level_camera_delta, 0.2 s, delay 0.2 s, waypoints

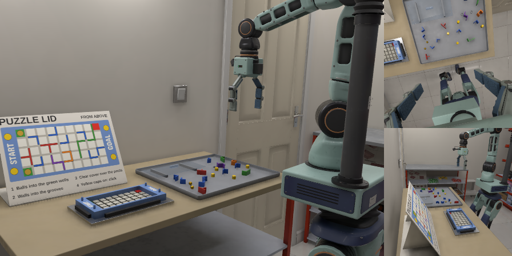R 198 152 1308, 0 100 0, 70 0 72, 138. Base. Camera 459, 1 17 99, 100 -3 0

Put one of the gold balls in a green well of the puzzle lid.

R501500499500500500500 B535505462
